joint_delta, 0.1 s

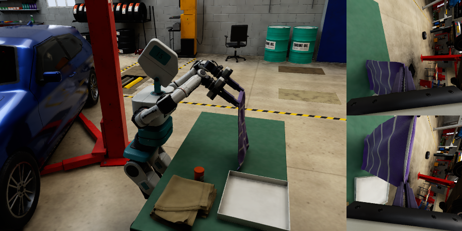R joints 128 29 -91 97 -107 84 -20, 590 -106 440, 83 -2 -56, 56 -1 83, 6. L joints 129 32 -92 97 75 -79 -24, 595 117 440, 83 -2 -55, 55 -2 83, 5. Torso joints 287. Base. Camera 707 -1528 1022, -30 86 -42, 95 32 -3

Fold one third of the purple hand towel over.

R507512509546523529534501 L510519507548524476524495 B500500500
